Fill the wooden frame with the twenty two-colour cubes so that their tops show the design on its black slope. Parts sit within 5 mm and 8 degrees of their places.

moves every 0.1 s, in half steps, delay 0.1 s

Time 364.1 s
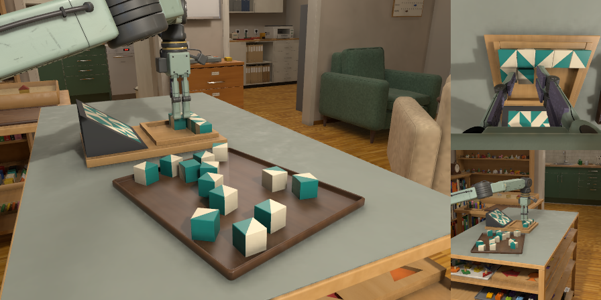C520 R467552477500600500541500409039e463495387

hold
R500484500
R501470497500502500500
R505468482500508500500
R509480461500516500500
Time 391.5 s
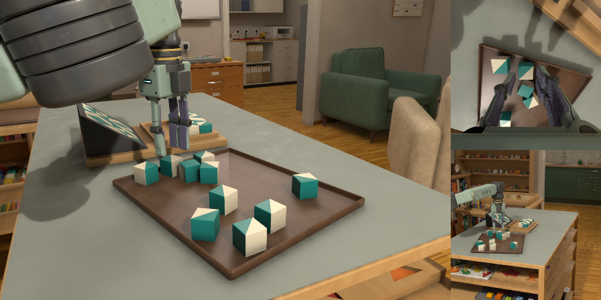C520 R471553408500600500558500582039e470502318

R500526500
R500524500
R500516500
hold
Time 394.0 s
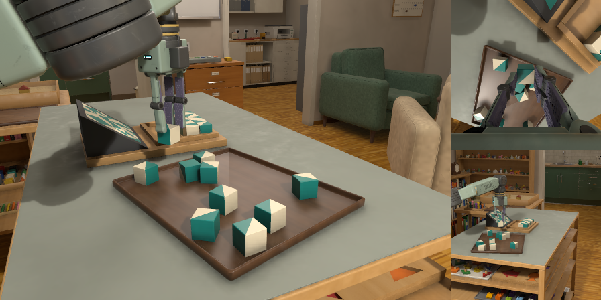C520 R469542417500600500544500590031e472497331

R478496599500464500500
R477500604502462499500
R478500601502464499500
R477500602502464499500
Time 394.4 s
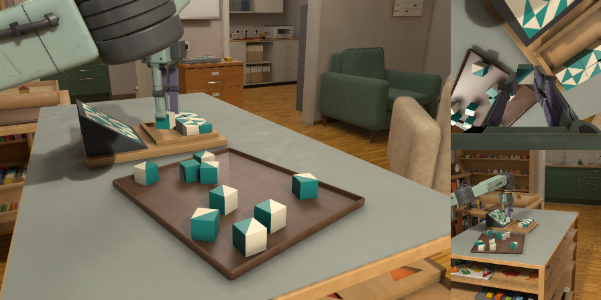C520 R465541438499600500518501598031e473497352

R477500602502464499500
R477502604502462499500
R478502601502464499500
R481500596502464499500
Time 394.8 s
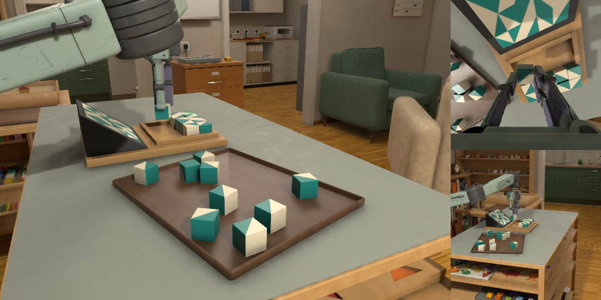C520 R459541461499600499489501599031e469497374

R481500587502464499500
R484506574502466499500
R488512558502470499500
R493510540502478499500
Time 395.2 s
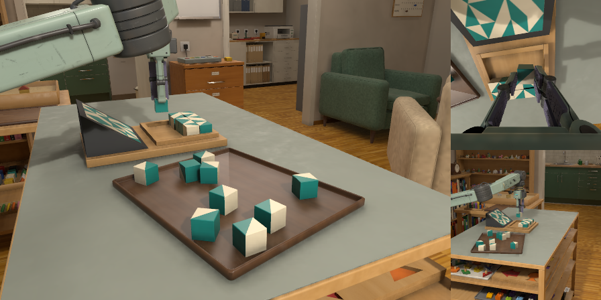C520 R456542476499600499468500595031e463499389

R496506526502486499500
R498506512
R499510503
R500510500
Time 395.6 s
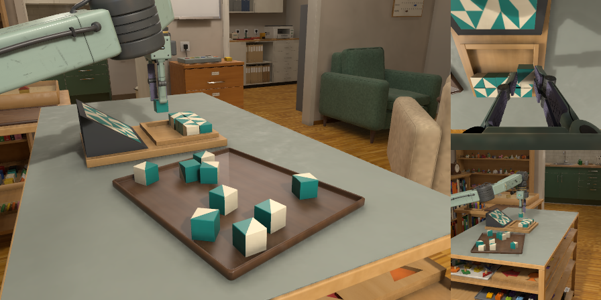C520 R455543480500600500460500592031e462500391

R500506500
hold
R500502500
hold
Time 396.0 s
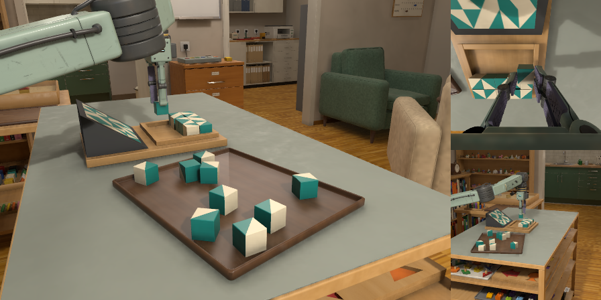C520 R455544480500600500460500592031e462500391

hold
R500510500
R503522501
R508528503
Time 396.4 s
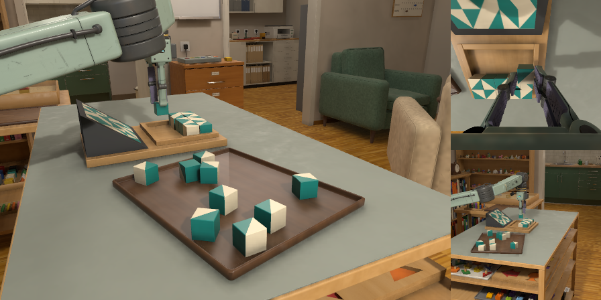C520 R455546480500600500460500592031e462501391

R511524506
R507518506
R502518504
R498512501
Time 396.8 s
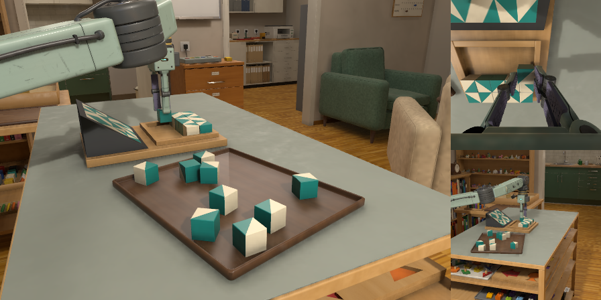C520 R457551481500600500460500592031e462504392

R498508501
R501510502
R501516502500498500510
R500512500500498500508
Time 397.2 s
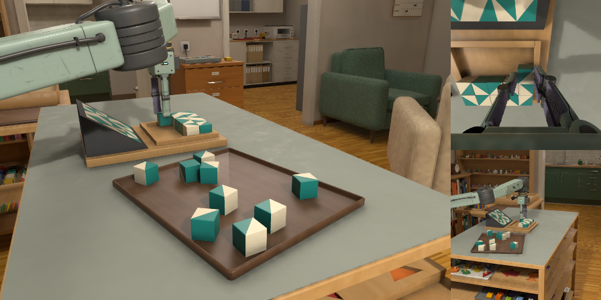C520 R457553482500600500460500592031e462505392

R500504500500500500500
R500498500
hold
hold
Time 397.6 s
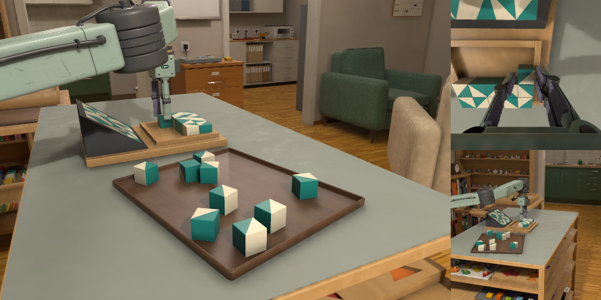C520 R457554482500600500459500591039e463505392

hold
R500478500
R500458496500502500500
R499456478500512500500
R502474455500524500500
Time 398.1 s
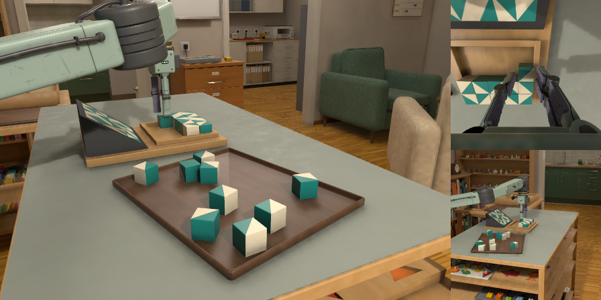C520 R457549481500600500461499592039e463502391

R506486428500532500500
R506490408500536500500
R506496393498536501500
R505500387498538501500e534502393
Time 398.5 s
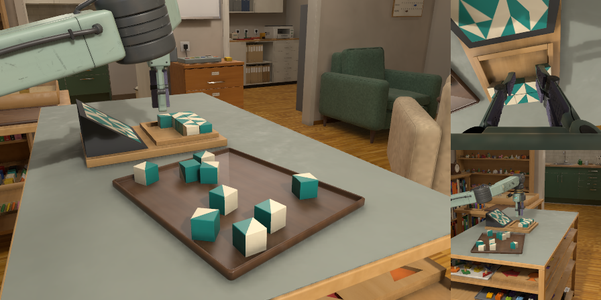C520 R458546463501600501485499599039e470499374

R505502382498538501500
R505500380499538503500
R506500384499538503500
R506500384499538503500
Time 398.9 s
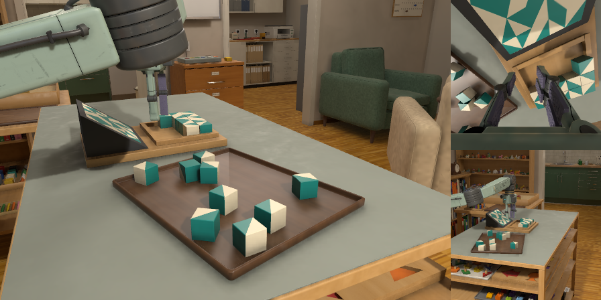C520 R459546439500600501512499599039e474500350

R505502382498538501500
R505504387498536501500
R506516388498538501500
R506526399499536503500
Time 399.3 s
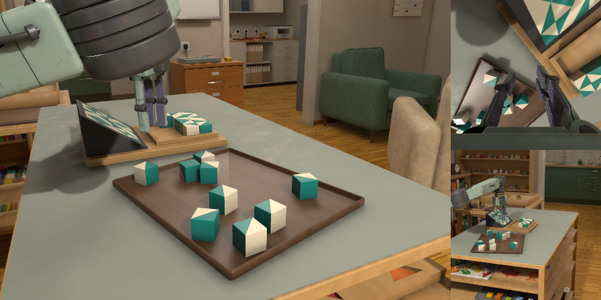C520 R460546418501600501535499594039e472500326

R505530415499534503500
R505526430498532501500
R502520454498524501500
R501512473498514501500
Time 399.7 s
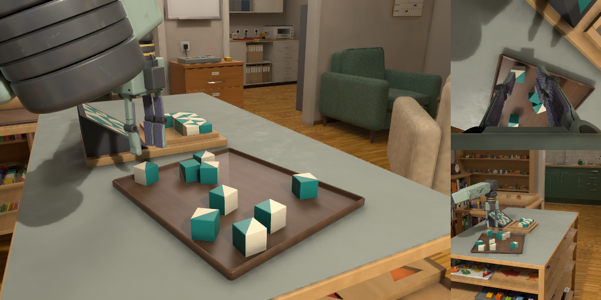C520 R461552401500600501557499582039e467502311

R501506487
hold
hold
hold
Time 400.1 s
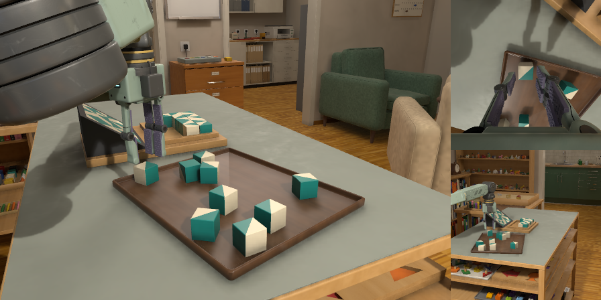C520 R461553399500600500559500581039e467503309

R500514500
R500526500500502500500
R500526500
R500516500
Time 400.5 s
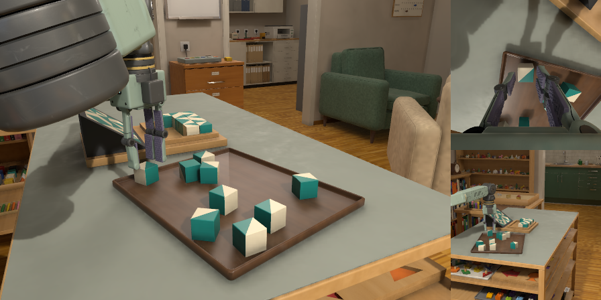C520 R461557399500600500560500580040e467504309

hold
R500502500
R500500500500500500490
hold
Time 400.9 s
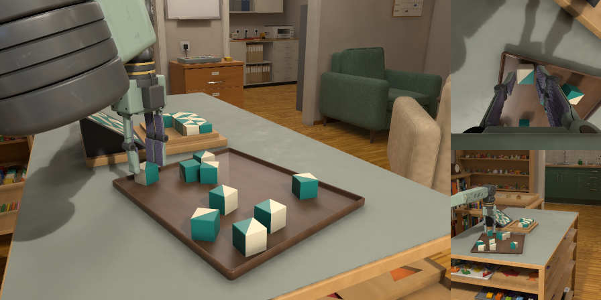C520 R461557399500600500560500580040e467505309

hold
hold
R500500500500500500496
hold
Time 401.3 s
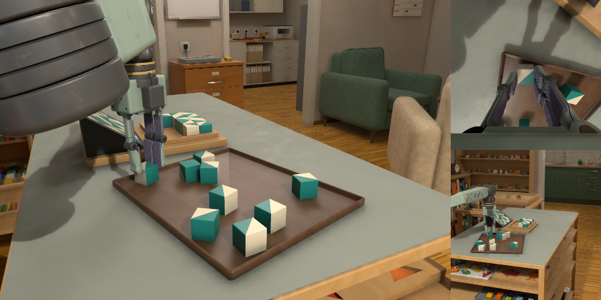C520 R461557399500600500560500580031e467505309

hold
R500484500
R500466500
R500450500
R499446503
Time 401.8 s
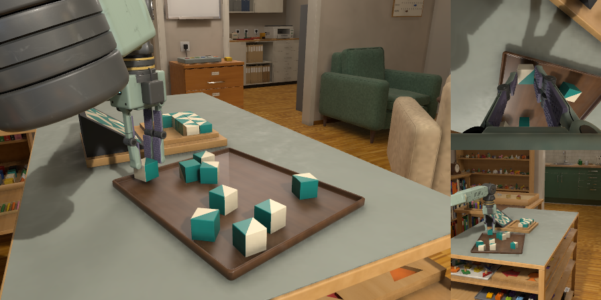C520 R461553399500600500560500580031e467502309

R500448520500504500500
R500456539500510500500
R499466564500516500500
R498478581500518500500
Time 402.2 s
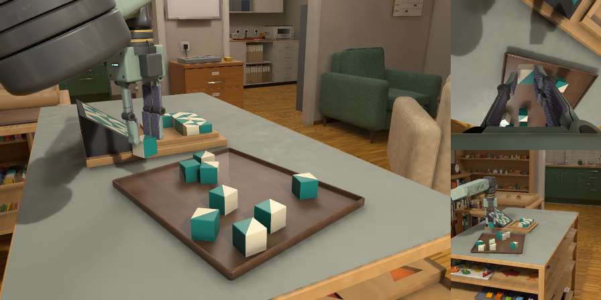C520 R461542406500600500565500576031e468495317

R497490593500518500500
R497496599500518500500
R497500604502518499500
R498500606502518499500
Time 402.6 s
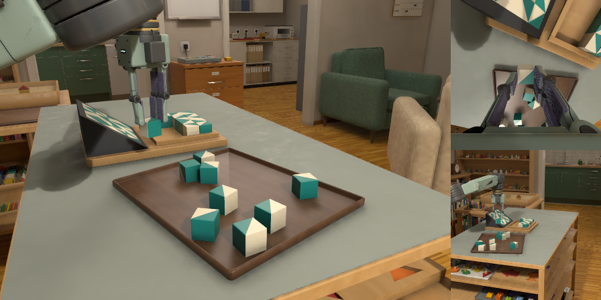C520 R460541426499600499574501567031e471491337

R498500606502518499500
R497500604502520499500
R496500602502520499500
R497502599502518499500
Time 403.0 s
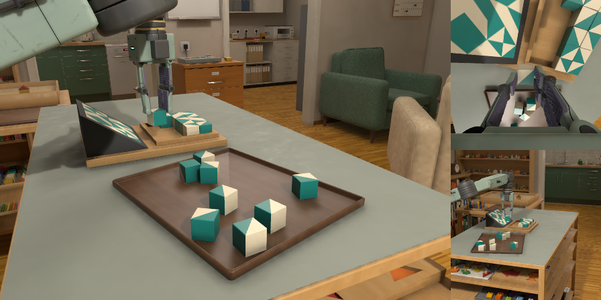C520 R459541447499600499583501556031e470489358

R498502597502518499500
R500502590501518497500
R498506575501516497500
R500510559502514499500
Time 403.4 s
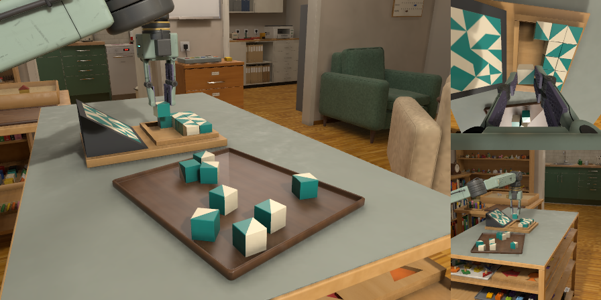C520 R459541464500600499588501547031e466490377

R500510541502512499500
R502508525502508499500
R500508511
R500510504
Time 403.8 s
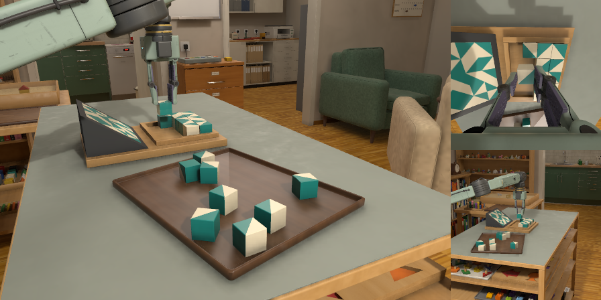C520 R459543472500600500591500541031e464491382

R500510500
hold
hold
R500500500
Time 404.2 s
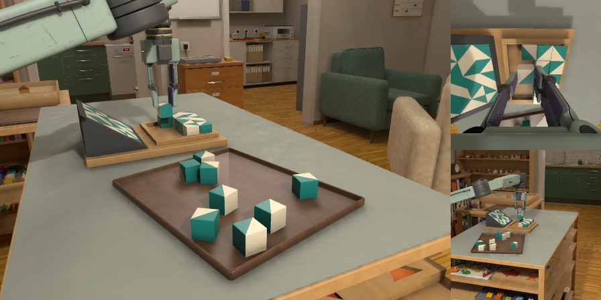C520 R459544472500600500591500541031e464492382

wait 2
R500512500
R500522500
R504526505
R507524510
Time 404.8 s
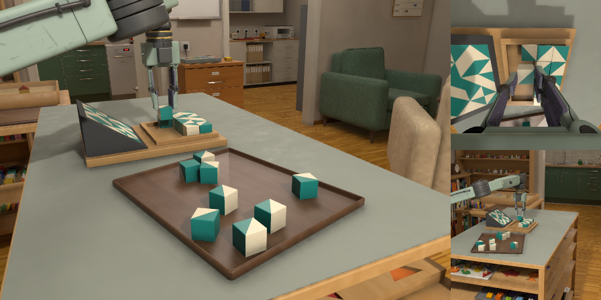C520 R459548472500600500591500541031e465493382

R505522511
R502520506
R501514502
R500508500500500500510
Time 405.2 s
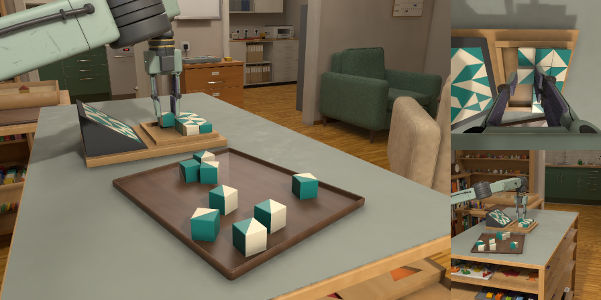C520 R460552474500600500591500541031e465496383

R500502500500500500508
hold
hold
hold
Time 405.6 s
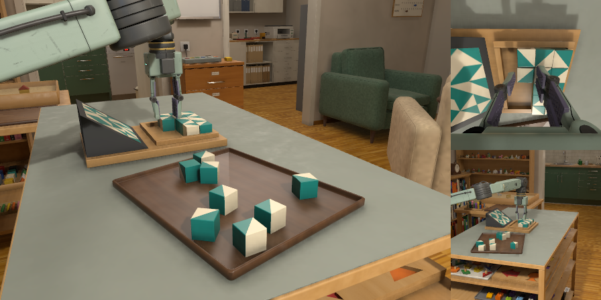C520 R460552474500600500591500541039e465496383

hold
R500486500
R500470496
R506468480
R516476461
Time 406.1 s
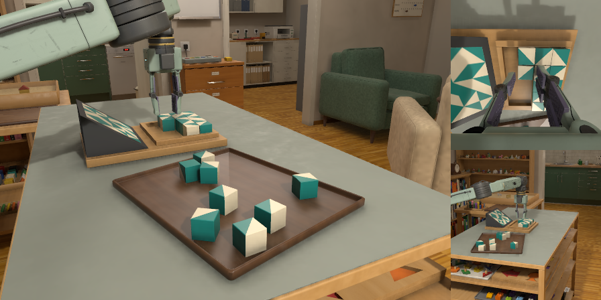C520 R461547471500600500591500541039e465493382

R524488435500498500500
R530492417
R533496405
R535498400498498501500
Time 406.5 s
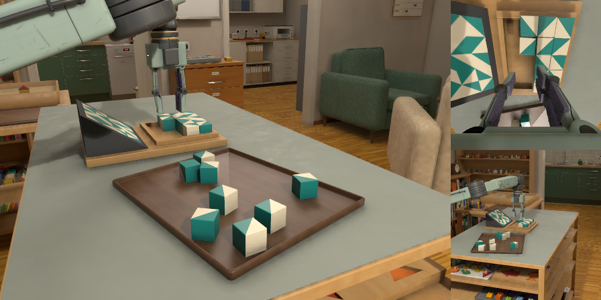C520 R467546454500600501591499542039e469491366

R537500394
R537500394498498501500
R537500394
R537500394498498501500
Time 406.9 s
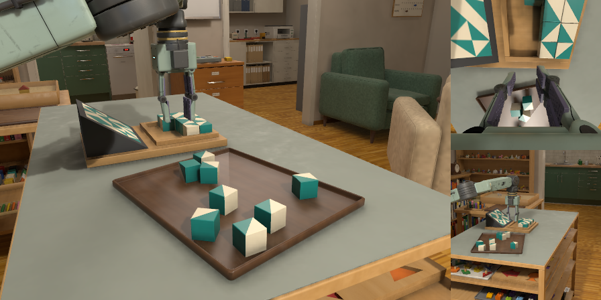C520 R473546435500600500590499543039e472491344

R536500397
R537502394500498500500
R536502397
R538500396498498501500
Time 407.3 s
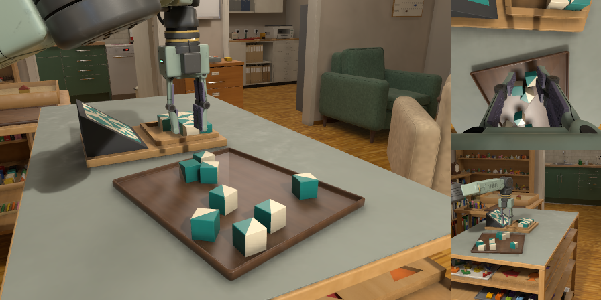C520 R482546410501600501590499544039e469492323

R538500396
R535500395498498501500
R535500395498498501500
R536500397
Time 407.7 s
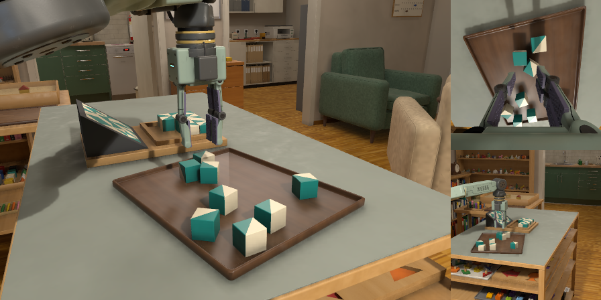C520 R488546392500600501589500545039e463495305

R538500396500498500500
R537500394500498500500
R537500394498498501500
R537504399498498501500
